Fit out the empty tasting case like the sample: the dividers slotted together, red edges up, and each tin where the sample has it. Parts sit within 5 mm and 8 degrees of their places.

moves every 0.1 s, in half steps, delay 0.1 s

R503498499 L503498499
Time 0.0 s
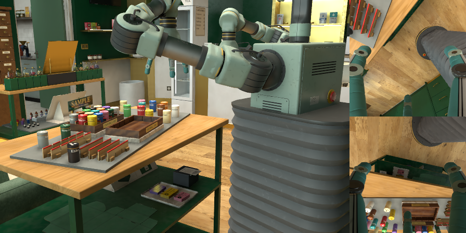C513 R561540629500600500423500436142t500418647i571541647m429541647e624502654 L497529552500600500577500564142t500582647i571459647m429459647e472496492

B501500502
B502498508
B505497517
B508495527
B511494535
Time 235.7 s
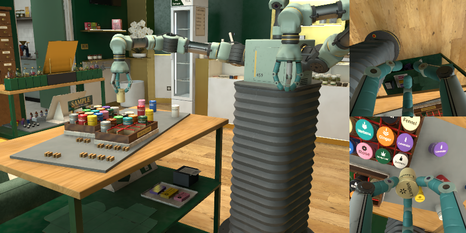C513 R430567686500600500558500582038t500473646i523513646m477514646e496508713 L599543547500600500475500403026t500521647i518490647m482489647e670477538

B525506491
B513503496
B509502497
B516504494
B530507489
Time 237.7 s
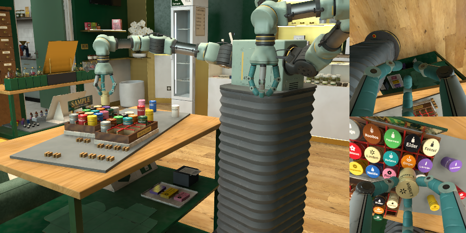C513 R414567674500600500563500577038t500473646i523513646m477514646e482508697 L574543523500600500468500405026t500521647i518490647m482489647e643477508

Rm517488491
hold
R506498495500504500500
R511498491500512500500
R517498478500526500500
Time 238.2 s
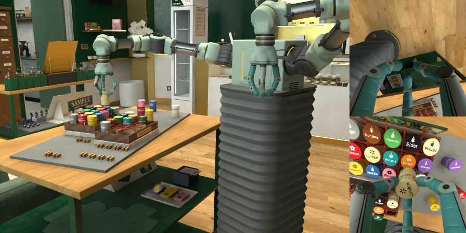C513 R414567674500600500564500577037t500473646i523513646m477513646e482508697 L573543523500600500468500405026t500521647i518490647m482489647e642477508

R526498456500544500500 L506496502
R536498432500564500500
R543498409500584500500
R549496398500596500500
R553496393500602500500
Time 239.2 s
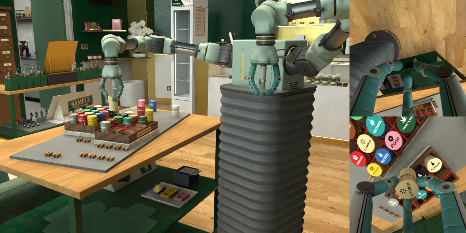C513 R431568640500600500596500473037t500473646i523513646m477513646e480508692 L574543523500600500468500405026t500521647i518490647m482489647e643477508

R553496393497606501500
R551498399500600500500
R546500408500592500500
R538508426500574500500
R528516446500554500500
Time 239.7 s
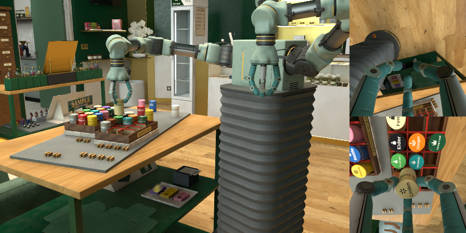C513 R441568618500600500555500416037t500473646i523513646m477513646e478510680 L574543523500600500468500405026t500521647i518490647m482489647e643477509

R518518468500534500500
hold
hold
hold
hold
hold
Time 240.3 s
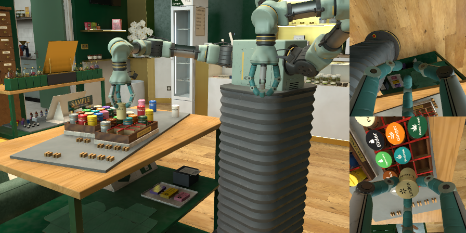C513 R444571613500600500537500407037t500473646i523513646m477513646e477512675 L574543523500600500468500405026t500521647i518490647m482489647e643477509

hold
R499498502
hold
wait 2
R503516503499502502500
R503534503
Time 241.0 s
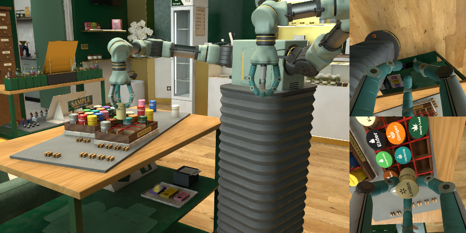C513 R443571613500600500537500407037t500473646i523513646m477513646e477512675 L574543523500600500468500405026t500521647i518490647m482489647e643477508

R503548503
R502546501
R502542501
R502540501
R504542501
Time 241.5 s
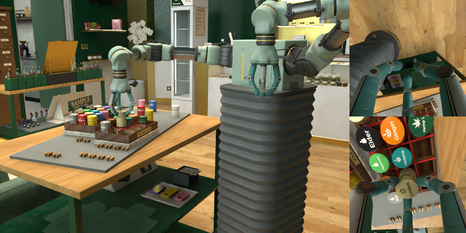C513 R443580613499600500536500407037t500473646i523513646m477513646e477517676 L574543523500600500468500405026t500521647i518490647m482489647e643477508

R504546501500500500500
R503542503
R501534503
R502518501
hold
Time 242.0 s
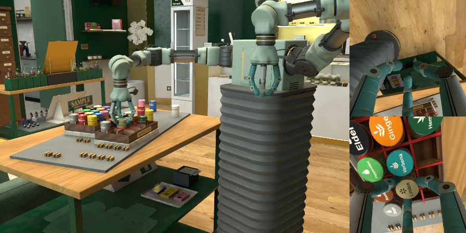C513 R443589613499600500536500407037t500473646i523513646m477513646e477522675 L574543523500600500468500405026t500521647i518490647m482489647e643477508

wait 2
Rt500508497i492495497m509494496
R501496503t500501500i499500500m501500500
R501494503t500498500i501501500m499501500
R501490503t500497500i502501500m498501500
R502480501t500496500i503501500m497501500
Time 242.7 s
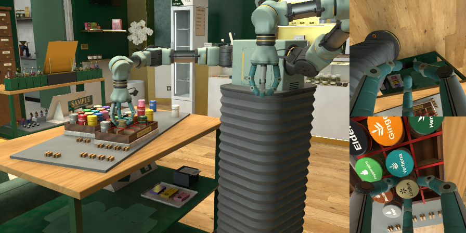C513 R443590613499600500536500407042t500471646i524514647m475515646e477523675 L574543523500600500468500405026t500521647i518490647m482489647e643477509

R502466501i503501500m497501500
R502452507i503502500
R505448518t500499500i503502500m498501500
R508460549500496500500t500499500
R512478581500492500500m499501500
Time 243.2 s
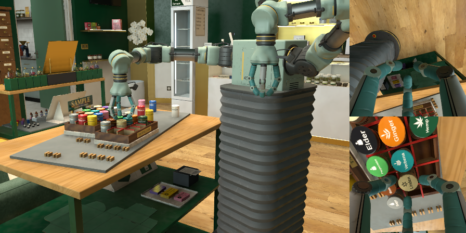C513 R443582614499600500536500407049t500467646i528516647m472516646e477519676 L574543523500600500468500405026t500521647i518490647m482489647e643477509

R514492622500488500500
R516498648500488500500
R519498665501486498500
R522498670501486498500
R522496669501484498500
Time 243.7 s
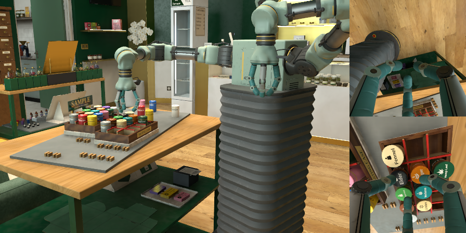C513 R446581641499600500544500410051t500467646i529517647m471517646e481518699 L574543523500600500468500405026t500521647i518490647m482489647e643477508

R522496669500484500500
R520496668502484501500
R520496668502486501500
R520498668503486499500
R520496668501486498500
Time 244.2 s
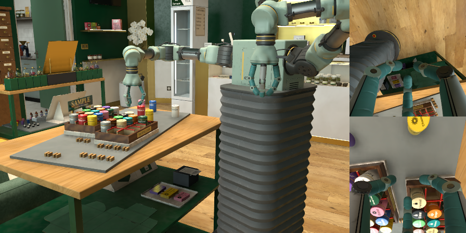C513 R449581673499600500553500415051t500467646i529517647m471517646e496521727 L574543523500600500468500405026t500521647i518490647m482489647e642477508

R520498668501484498500
R521500666500484500500
R522516658502484501500e576526558
R519532645502486501500e567524546
R515542612502490501500e545522529
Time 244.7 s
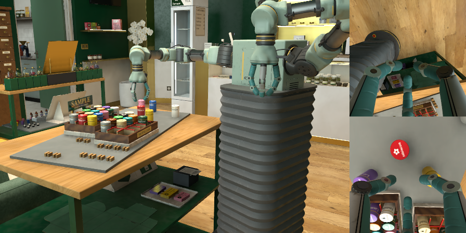C513 R453582711500600500563500422051t500467646i529517647m471517646e513525744 L574543524500600500468500405026t500521647i518490647m482489647e642477508

R511538577502494501500
R506524540502496501500
hold
R503500503
hold
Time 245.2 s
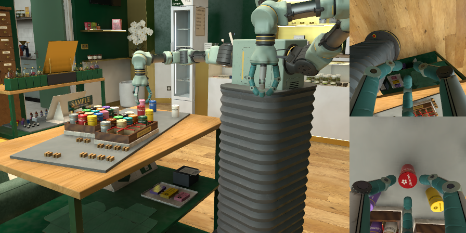C513 R454589724500600500566500425051t500467646i529517647m471517646e520528749 L574543524500600500468500405026t500521647i518490647m482489647e642477508

hold
hold
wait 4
R503506499
R503516499498500499500
R502526501
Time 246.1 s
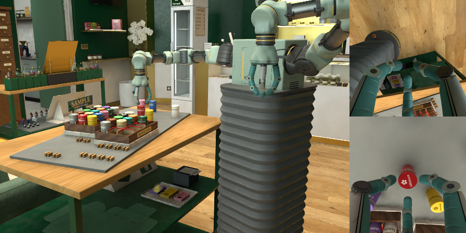C513 R454589724500600501566501425051t500467646i529517647m471517646e520528749 L574543523500600500468500405026t500521647i518490647m482489647e642477508

R502530501
R502528501
R504524499
R504514499
hold
